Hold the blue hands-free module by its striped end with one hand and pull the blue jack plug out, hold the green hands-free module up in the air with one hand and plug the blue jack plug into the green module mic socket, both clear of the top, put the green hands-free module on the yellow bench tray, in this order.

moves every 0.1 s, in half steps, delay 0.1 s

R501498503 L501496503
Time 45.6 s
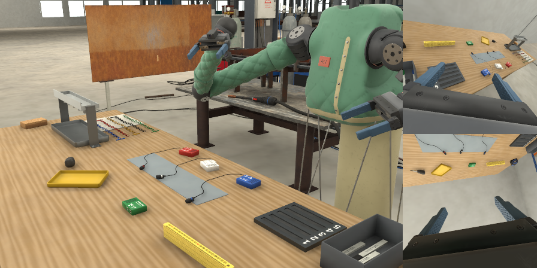C517 R503541615457543421586494450110e503597753 L593572488408539507502487599110e745616520

R501500503 L499498504
R501502498501496503500 L496502507498502499500
R504510489506490508500 L487510515497506497500
R505520478510484514460 L478520522494510492460
R506528468515478518460 L470528528492514491500
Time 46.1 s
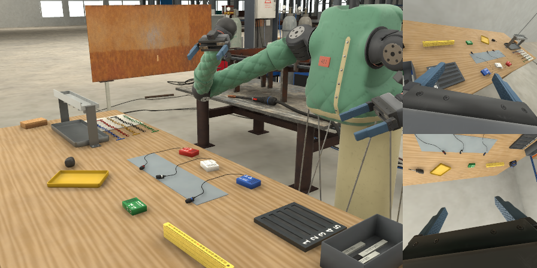C517 R503543613459544420589499454100e503597752 L591574489409540509505488599100e744614517

R505530464517476520460 L465534531490516491500
R508532461516474522462 L464536533491518489500
R508534461514472523500 L464536535491518489500
R510532463514470523500 L464534535492518491500
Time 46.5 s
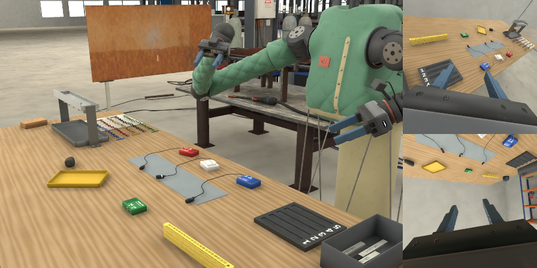C517 R504551604467548419594518472036e501596750 L583582495414548517516494599070e741609511

R508532463514470521500 L464534535492518491500
R508532461514472521500 L464534533492518491500
R508534461512472523500 L464536533492520491500
R508532463510470522500 L466534533492520491500
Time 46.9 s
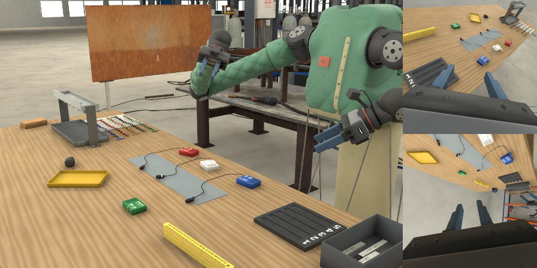C517 R506558595476551418593536495032e499594746 L575591502420555525529497596070e734606505

R508532463510470522500 L466534535492518491500
R510532463509470524500 L464534535492520491500
R508532461507470523500 L464534533492520491500
R508532463507470523500 L464534533494520492500e433526493
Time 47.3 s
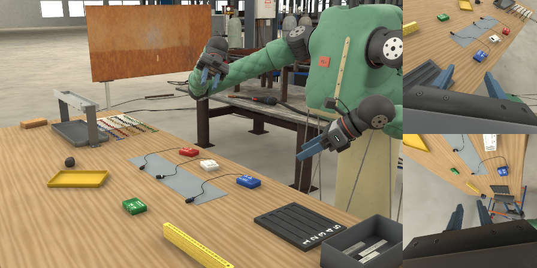C517 R508566586485554417584551518032e498594742 L567599508428561533543500590070e723607501

R508532463507470523500 L464534533494520492500
R508532461505468523500 L464534535494520494500
R508534461505468523500 L464534533494520494500
R508532463505468523500 L464536533496520494500
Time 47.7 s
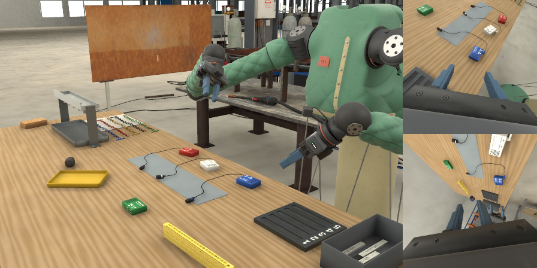C517 R509574577495556417568563538032e496593736 L559607515437567541555501583070e711611501

R510532463503470522500 L464534533496520494500
R510532461501468521500 L464534535496522494500
R508532463501468521500 L465532531496520494500
R508530463501468523500 L469530530496518494500
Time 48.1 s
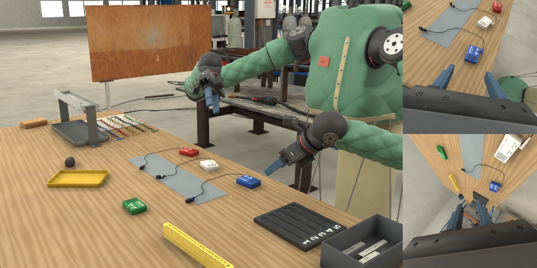C517 R511581568505558419546571553032e495592730 L551615521448570548568501573070e698615501

R508530463499470523500 L476524524497516495500
R508532463500468521500 L484512516499510497500
R510532463500468521500 L493504508
R510530463497468522500 L499498504
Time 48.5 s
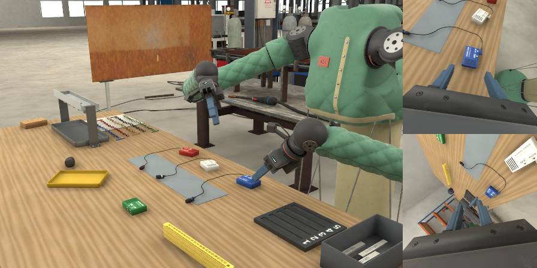C517 R512589559514560421520576561032e494592722 L546620525454573551575500567070e692617501

R507528466496472520500 L501498503500500500500
R504520476498480514500
R504512487499486508500 L501496503
R503504497499494504500
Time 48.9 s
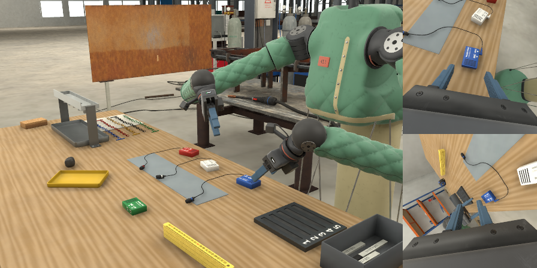C517 R513595552521560423499579562032e494592717 L546620525454573551575500566070e692617501

R502498501
hold
hold
hold
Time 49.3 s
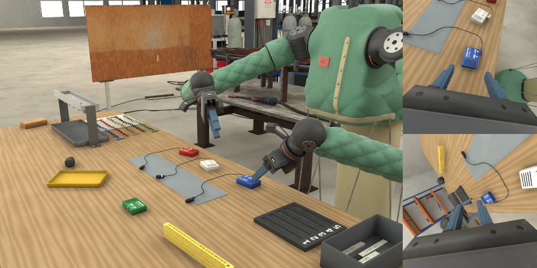C517 R514595552522560423498579561032e494592716 L546620525454573551575500567070e692617501

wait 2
R502494507 L500494506
hold
L501494504
hold
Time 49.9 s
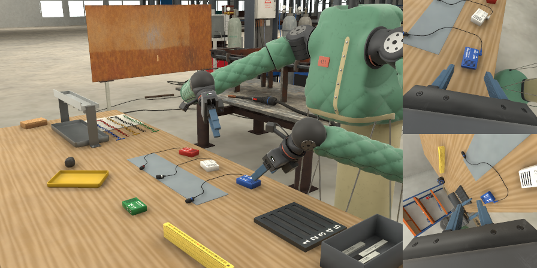C517 R514595552522560423498579561032e494592717 L546620526454573551575500567070e692617501

hold
L493510510
L483524520500502500491
L479534527e469530519
L476536528e468530521
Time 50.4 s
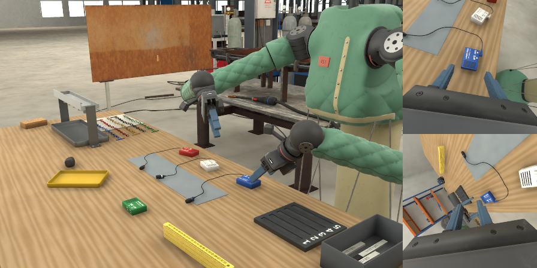C517 R514595552522560423498579561032e494592717 L543624528455573552575500566067e689620503

L482530524498500499500e474524517
L488518519
L494508511
hold
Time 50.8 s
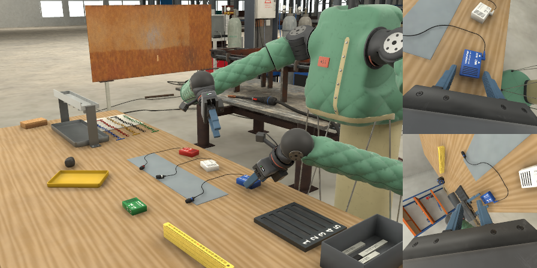C517 R514595552522560423498579561032e494592717 L540630532455573552575500566061e686623505

hold
L501498503500500500460
L501498503500500500460
L499498502500500500460
L499496502500500500460
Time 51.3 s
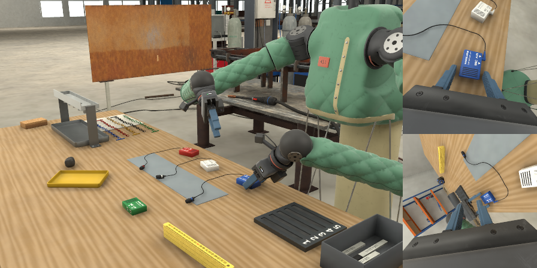C517 R514595552522560423498579561032e494592717 L540630532455573552575500566047e686623506

L501496503500500500490
L501496503500500500490
L501498503500500500490
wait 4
L501488503
L501478503
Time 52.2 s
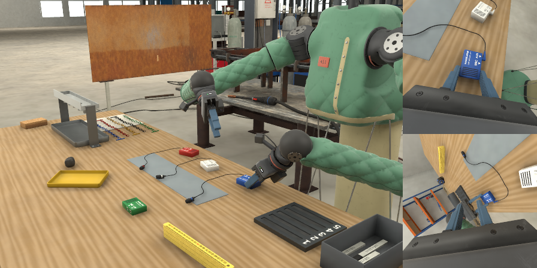C517 R514595552522560423498579561032e494592717 L540630532455573552575500566044e686623505

L499462504501496498500
L496454505503490497500
L492458504508480494500
L491470503513472492500
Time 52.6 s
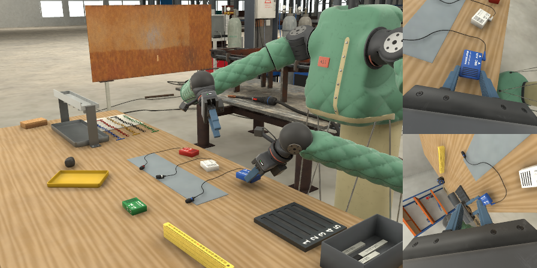C517 R514595552522560423498579561032e494592717 L539623533454573551572497570044e684621504

L490478505516470490500
L488480505518468491500
L488480505518466491500
L488480505518466491500
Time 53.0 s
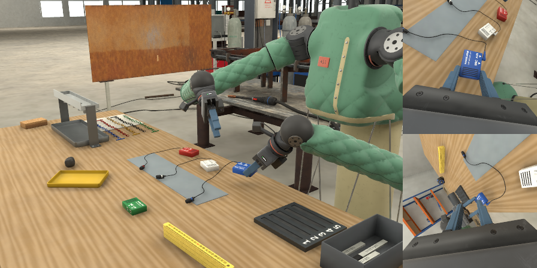C517 R514595552522560423498579561032e494592717 L536619533448570548553483583044e684623505

L487482506518468491500e484520518
L489482507520468492500
L490482505520468492500
L488480505520468492500
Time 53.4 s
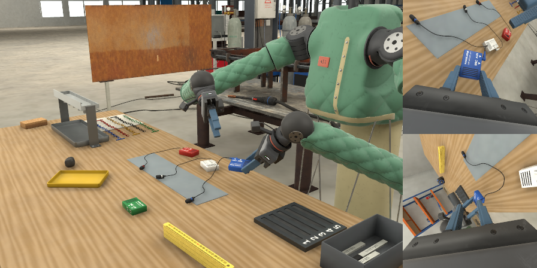C517 R514595552522560423498579561032e494592717 L534615533441568544530468590044e683626508

R503500499 L488480505521468492500
R502504492 L488480505521470492500
R506512481500498500500 L488480505521470494500
R509520471 L490480505521470494500
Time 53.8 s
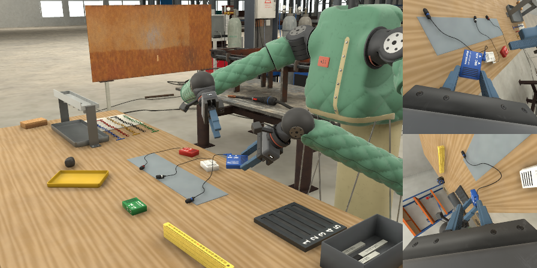C517 R514596551522560423498579561032e494593714 L531612534435565540507453588044e681629510

R510524468 L490484505521472494500
R511522472 L492484504518476495500
R506514483 L495488503511484497500
R505504491 L499492504506492500500
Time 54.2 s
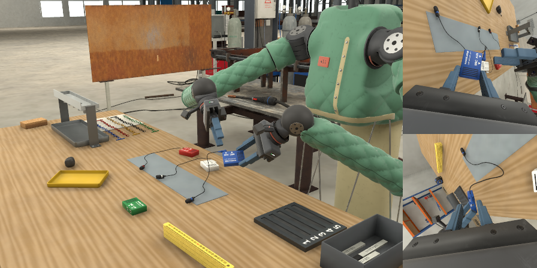C517 R516601544522560423497579561032e496596709 L529609534430562536489441580044e680632513

R503498499
L501496504
L499496504500500500500
hold
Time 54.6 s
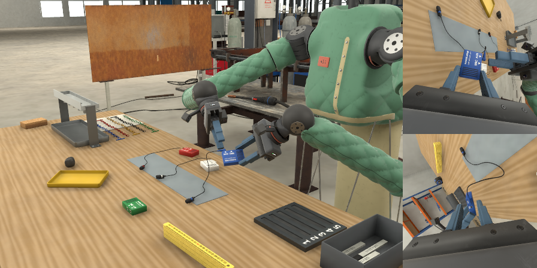C517 R516602543522560423497579561032e496596708 L529609534430561536487439578044e680632514

R501498503500500500490
R503500497 L501496503
R504502493499500502500
R506506489
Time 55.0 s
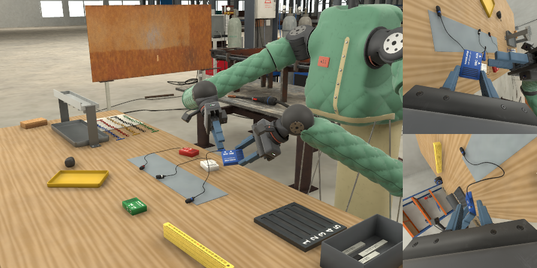C517 R516602542522560423497579561022e496596707 L529609534430561536487439578044e680632514

R506510487
R506510487
R506508489
L501496503
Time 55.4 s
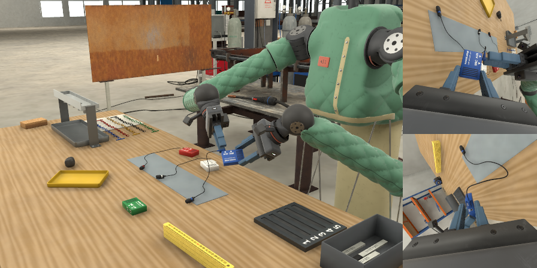C517 R517605539522560423497579561022e497597704 L529609534430561536487439578044e679632514

hold
R501496503
R501496503500500500478
R502498501
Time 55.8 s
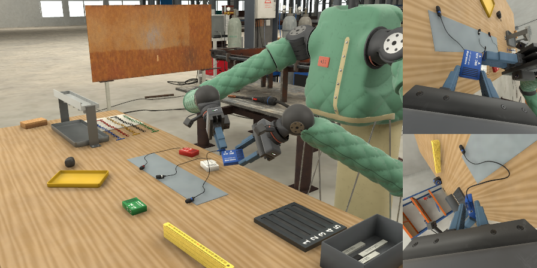C517 R518605539522560423497579561014e497598704 L529609534430561536487439578044e680632514

hold
hold
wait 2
R500494506
R501490511
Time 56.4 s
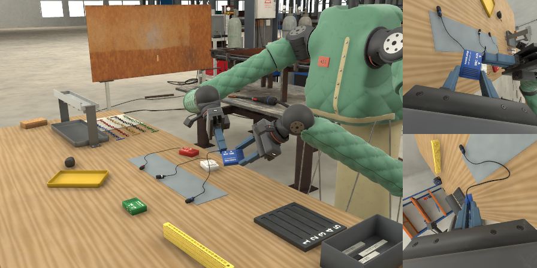C517 R518605539522560423497579561007e497598704 L529609534430561536487439578044e680632514

R499486516
R497480522
R497476528
R497474530
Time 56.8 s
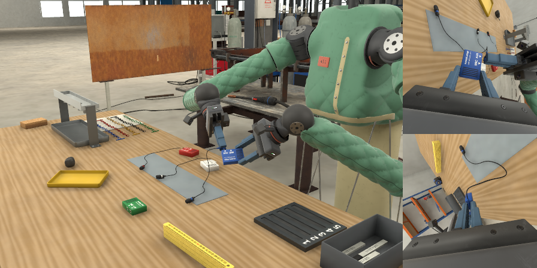C517 R517603542522560423496579561007e496596707 L529609534430561536487439578044e680632514

R496478526
R497480522
R498486518
R500490515
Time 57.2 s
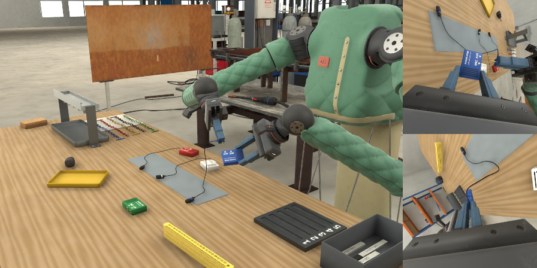C517 R516599547522560423497579561007e495595711 L529609534430561536487439578044e680632514

hold
hold
hold
R501496503 L501498503498502499500
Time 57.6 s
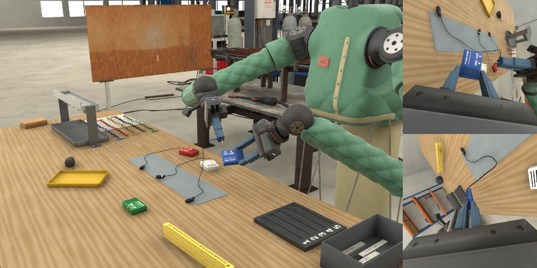C517 R516599547522560423497579561007e495594712 L529609534430561536487439578044e680632514

L503500503496506501500
L506504502489514503500
L510510501482520505500
L513514500479526506500e501490492
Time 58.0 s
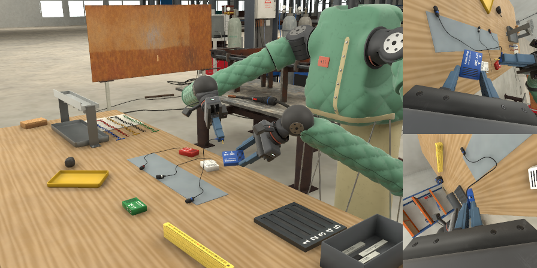C517 R516599547522560423497579561007e495594712 L530610534432563538495445584044e681630512

L513516500479530506500e499490491
L513516500479532508500e499488489
L513516500479532508500
L515514500479530508500
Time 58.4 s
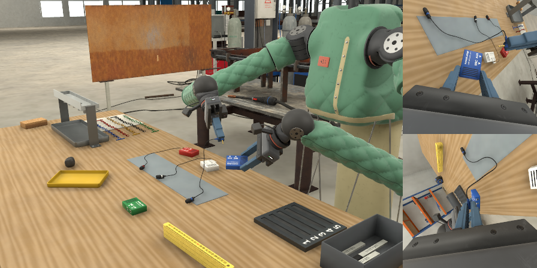C517 R516599547522560423497579561007e495594712 L532614534438566542518459590044e682627509

L515514499479532508500
L513514500480532508500
L513516500480532508500
L513516500480532510500
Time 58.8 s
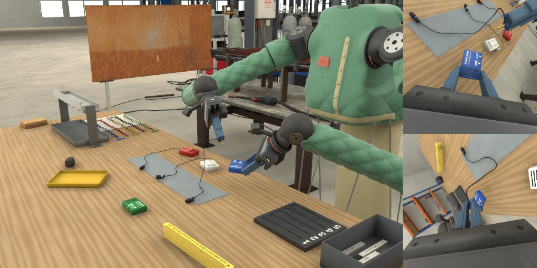C517 R516599547522560423497579561007e495594712 L535618533444569546541475588044e684624506

L513516500480532510500
L514516502482532511500
L515514500484532510500
L513514500484532510500
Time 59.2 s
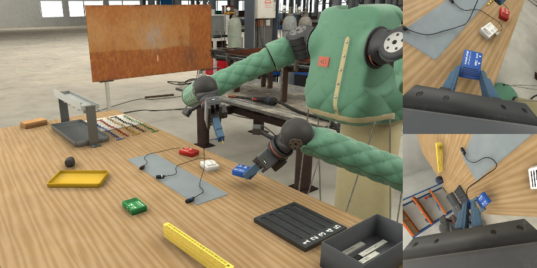C517 R516599547522560423497579561007e495594712 L538622533450571549563490577044e685622505

L511514499487530508500
L508518501489522507500e490506505
L506520502494512504500
L503522503
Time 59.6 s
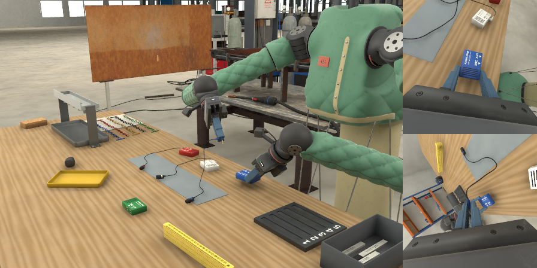C517 R516599547522560423497579561007e495594712 L539627532455573552575499566044e686622505

L501518503497502501522
L501510503
L501502503500500500500
hold
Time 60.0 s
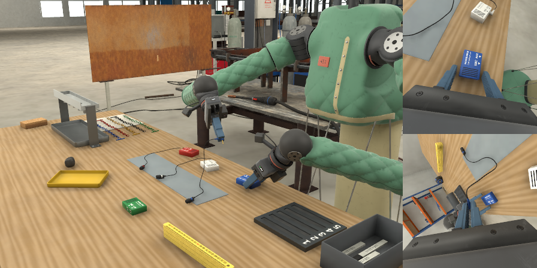C517 R516599547522560423497579561007e495594712 L540630532455573552575500566066e686623505

hold
hold
L503478499
L505456497
L508426494
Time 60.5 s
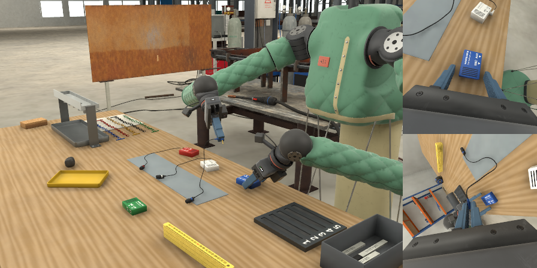C517 R516599547522560423497579561007e495594712 L540627532455573552575500566066e686621504

L509404492
L501398490499496497500
L491418489499492496500e457478484
L467448485498482493500
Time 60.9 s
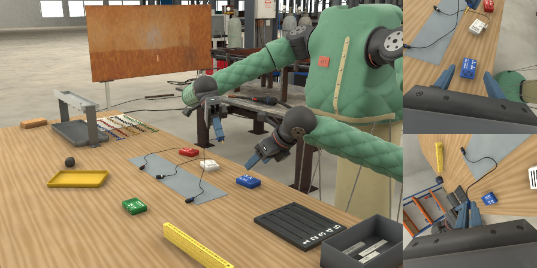C517 R516599547522560423497579561007e495594712 L540609530455574550574499567066e682614499

L445480482495472490525
L433494480495468488500
L427496479495464488500
L427496479495462490500
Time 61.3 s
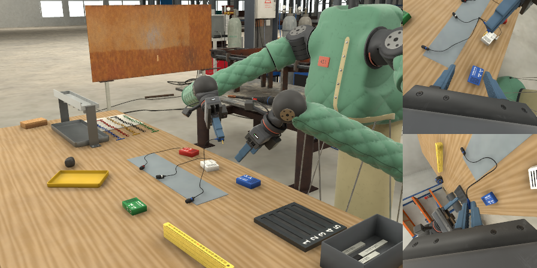C517 R516599547522560423497579561007e495594712 L529605525452578539559496581084e669612498

L427496479494462492500e420498512
L427496479494462492500e419500516
L426496476494460494500e419498518
L425496478496460494500
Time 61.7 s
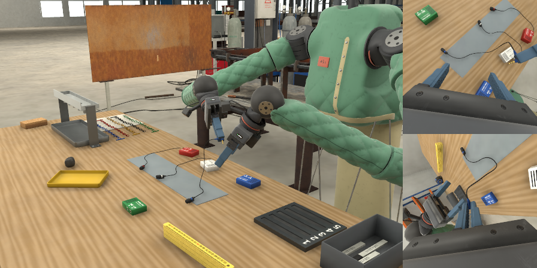C517 R516599547522560423497579561007e495594712 L513605520449583523534495594091e654611500

L427496479495460496500
L427494479494460498500
L428494477496460501500
L428496477496462501500
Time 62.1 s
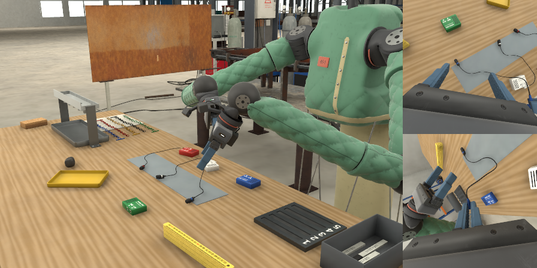C517 R516599547522560423497579561007e495594712 L497604514447585505506497600091e639609504

L428494477496460501500
L429494479495460503500e421494536
L429496479494462504500e422494540
L426496476494462506500e421490542
